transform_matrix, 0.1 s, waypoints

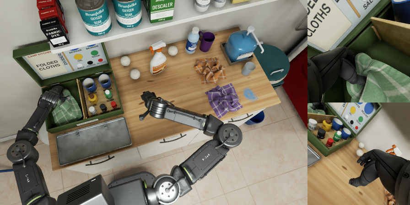R 474 -246 1082, 4 1 -100, 99 15 4, 53, tips 13 7 105, 18 72 106, 3 72 105, -11 73 102, -24 74 92. L 719 200 927, 0 0 -100, -100 -1 0, 46, tips 11 -7 104, 18 -66 105, 3 -66 105, -11 -65 102, -23 -67 92. Base. Camera 97 -165 2077, 35 -11 -93, -28 -96 1
right matrix: -0.146 0.989 0.037 0.474 0.989 0.146 0.011 -0.246 0.005 0.038 -0.999 1.082; gripper: 0.053; thumb: 0.013 0.007 0.105; index: 0.018 0.072 0.106; middle: 0.003 0.072 0.105; ring: -0.011 0.073 0.102; little: -0.024 0.074 0.092
left matrix: 0.012 -1.000 0.002 0.719 -1.000 -0.012 -0.001 0.200 0.001 -0.002 -1.000 0.927; gripper: 0.046; thumb: 0.011 -0.007 0.104; index: 0.018 -0.066 0.105; middle: 0.003 -0.066 0.105; ring: -0.011 -0.065 0.102; little: -0.023 -0.067 0.092
base: 0.000 0.000 0.000

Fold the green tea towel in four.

right matrix: -0.144 0.989 0.045 0.474 0.990 0.144 0.008 -0.246 0.001 0.045 -0.999 1.082; little: -0.023 0.074 0.092
left matrix: 0.014 -1.000 0.012 0.718 -1.000 -0.014 0.005 0.200 -0.005 -0.012 -1.000 0.927; gripper: 0.050; thumb: 0.011 -0.003 0.103; middle: 0.004 -0.066 0.105; ring: -0.010 -0.065 0.102; little: -0.023 -0.068 0.091
